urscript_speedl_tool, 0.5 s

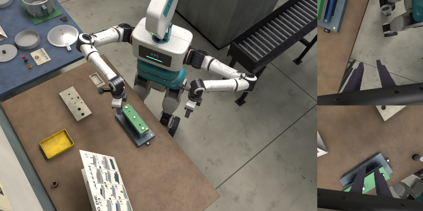R -131 1288 733, 0 100 -1, 10 1 100, 26. L 262 1271 725, 0 100 0, 40 0 92, 40. Base. Camera 1453, 6 86 51, 100 -7 0

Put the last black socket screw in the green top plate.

speedl(in_tool([0.185, 0.085, 0.033, -0.01, 0.00, -0.73]), a=5) # right
rq_move(203) # right
speedl(in_tool([0.000, 0.000, 0.000, 0.00, 0.00, 0.00]), a=5) # left
rq_move(175) # left
set_base([0.000, 0.000, 0.000])
